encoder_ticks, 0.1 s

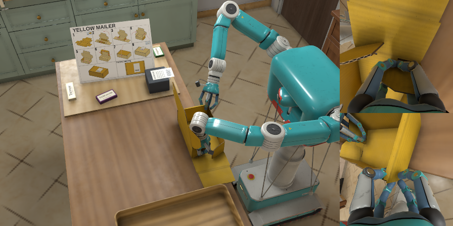R joints 119 65 -118 120 -98 18 33, 490 -119 51, 41 54 -73, -43 -60 -68, 25, tips 0 -26 122, 13 0 120, 0 13 121, -12 0 121. L joints 98 21 -74 37 -81 97 91, 597 106 23, -11 -3 -99, 57 82 -9, 0, tips 0 6 122, 7 0 123, 0 -8 122, -8 0 122. Torso joints 324. Base. Camera 986 1001 1329, -18 -66 -73, -96 28 -2
3404,2793,708,3416,928,2257,2419,25,0,-26,122,13,0,120,0,13,121,-12,0,121,3159,2291,1202,2470,1121,3146,3080,0,0,6,122,7,0,123,0,-8,122,-8,0,122,324,0,0,2048

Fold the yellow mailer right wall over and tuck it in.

3397,2787,712,3405,920,2246,2424,9,0,-5,112,-11,0,103,0,-15,101,15,0,101,3150,2271,1199,2440,1125,3152,3056,0,0,-22,99,-31,-1,83,0,27,86,30,0,85,324,0,0,2048
